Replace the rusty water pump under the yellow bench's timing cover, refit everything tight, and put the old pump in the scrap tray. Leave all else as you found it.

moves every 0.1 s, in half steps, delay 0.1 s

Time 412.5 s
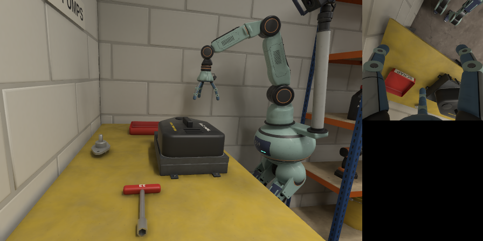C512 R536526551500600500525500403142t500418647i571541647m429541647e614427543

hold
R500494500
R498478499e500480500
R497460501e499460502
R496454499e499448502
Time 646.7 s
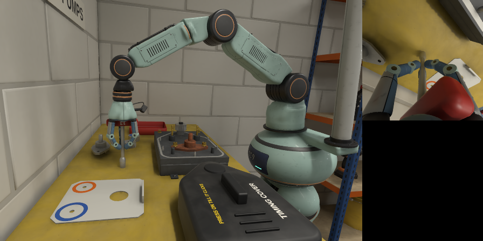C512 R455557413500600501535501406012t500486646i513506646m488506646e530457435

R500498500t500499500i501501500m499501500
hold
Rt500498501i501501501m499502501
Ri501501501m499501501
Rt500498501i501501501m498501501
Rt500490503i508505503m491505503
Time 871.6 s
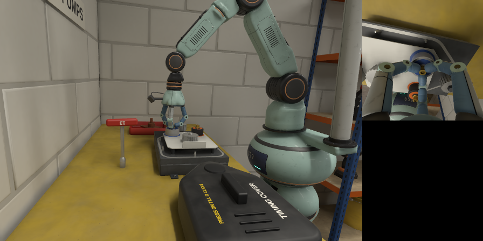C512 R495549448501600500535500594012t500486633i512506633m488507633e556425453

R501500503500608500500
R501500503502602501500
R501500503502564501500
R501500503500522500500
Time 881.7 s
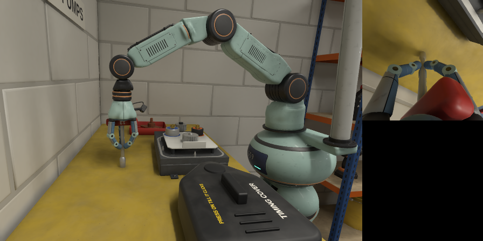C512 R454556413501600501536500407007t500488646i510506646m490506646e529456436

R502382501500496500500i484491490
R502372501t500514492i482490488m518490488
R500368500500498500500t500516491i480489486m520488486
R504368501500496500500t500517490i479489485m521488485
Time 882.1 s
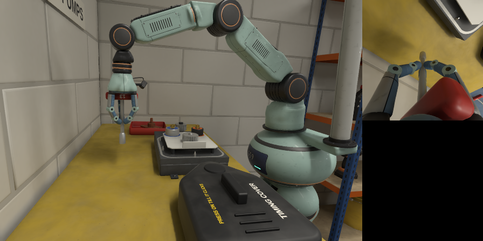C512 R454533413500600500537500407006t500489646i510505645m490506646e535448437

R516376509
R550412530501496498500
R586450552499496497500
R606476565498496499500
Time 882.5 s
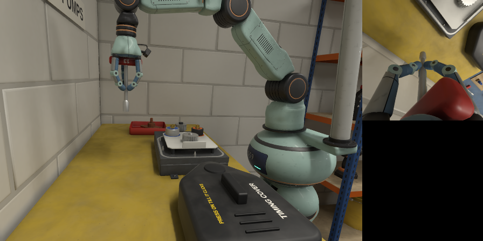C512 R462507418500600501540501409006t500489645i509505645m490506646e548433442

R613492568500496500500
R614498566
R613500568501498498500
R612500567501496498500
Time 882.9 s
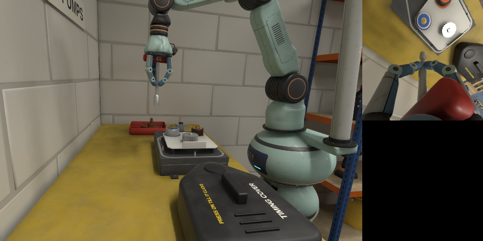C512 R486505432499600500542500409006t500489645i509505645m490506646e572417451

R613500568501496498500
R613502568
R607512564502496497500
R579550547
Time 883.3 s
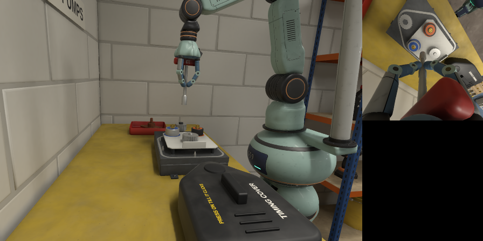C512 R511505447499600500545500411006t500489645i509505645m490506646e594411456

R547586530501496498500
R520586514
R505564503
R500532500
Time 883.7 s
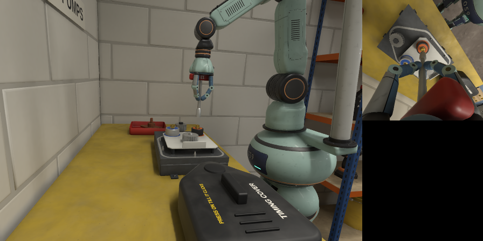C512 R521521453500600500547500412006t500489645i509505645m490506646e592411456

R500510500
hold
hold
hold
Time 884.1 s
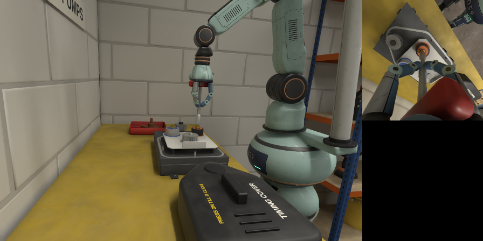C512 R520524453500600500547500412006t500489645i509505645m490506646e591411456

hold
R500504500
R500508500500498500500
R500510500
R500508500
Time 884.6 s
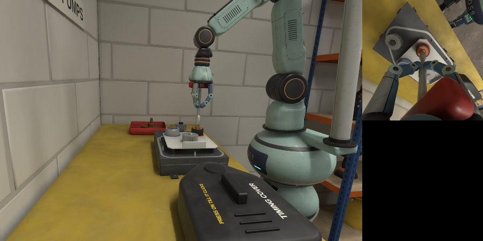C512 R520526453500600500548500412006t500489645i509505645m490506646e590412456

R500508500
R500506500
R500504500
hold
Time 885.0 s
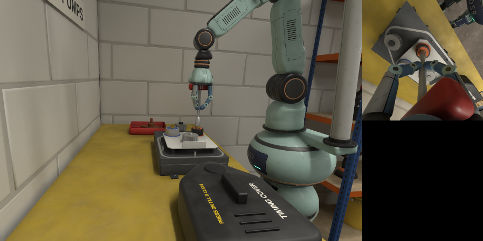C512 R520527453500600500548500412006t500489645i509505645m490506646e589412456

hold
hold
R500500500500546500500
R502500501500592500500
R502500501500608500500
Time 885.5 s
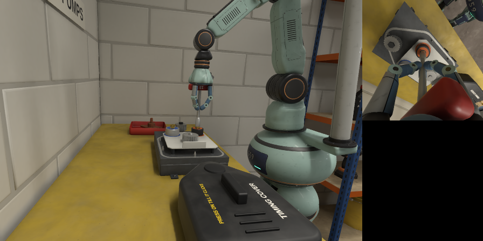C512 R520528453501600501525500403006t500489645i509505645m490506646e589412456

R500500500500608500500
R500500500500610500500
R500500500500608500500
R500500500500606500500
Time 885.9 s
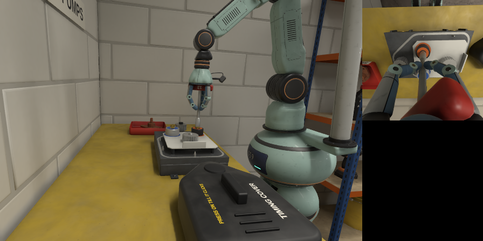C512 R521528453501600500446501416006t500489645i509505645m490506646e589412456

R500500500500608500500
R500500500500608500500
R500500500500610500500
R500500500502610501500
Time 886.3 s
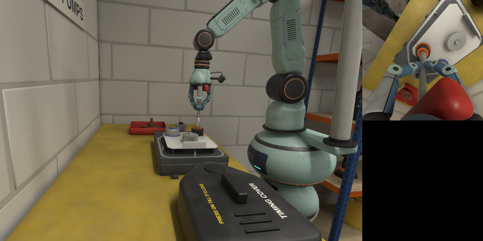C512 R521528453501600500404501471006t500489645i509505645m490506646e589412456

R500500500502608501500
R500498500500608500500
R500498500500608500500
R500500500502610501500
